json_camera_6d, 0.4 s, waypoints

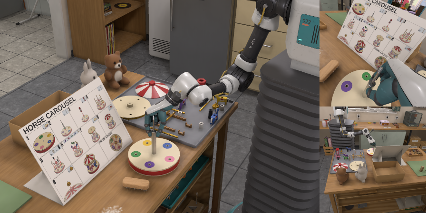R -21 101 1584, -6 97 22, -98 -10 16, 5, tips 15 34 124, 16 61 126, 7 45 63, -10 42 56, -22 42 51. Base. Camera 1860, 0 -84 -54
{"arm": {"position": [-0.021, 0.101, 1.584], "rotation": [-0.178, 0.209, -0.962, -0.982, -0.101, 0.159], "gripper": 0.005, "thumb": [0.015, 0.034, 0.124], "index": [0.016, 0.061, 0.126], "middle": [0.007, 0.045, 0.063], "ring": [-0.010, 0.042, 0.056], "little": [-0.022, 0.042, 0.051]}, "base": [0.000, 0.000, 0.000]}

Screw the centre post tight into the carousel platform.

{"arm": {"position": [-0.021, 0.100, 1.582], "rotation": [-0.296, 0.190, -0.936, -0.950, -0.166, 0.266], "gripper": 0.000, "thumb": [0.021, 0.060, 0.113], "index": [0.021, 0.030, 0.111], "middle": [0.007, 0.045, 0.063], "ring": [-0.010, 0.043, 0.056], "little": [-0.021, 0.042, 0.051]}, "base": [0.000, 0.000, 0.000]}
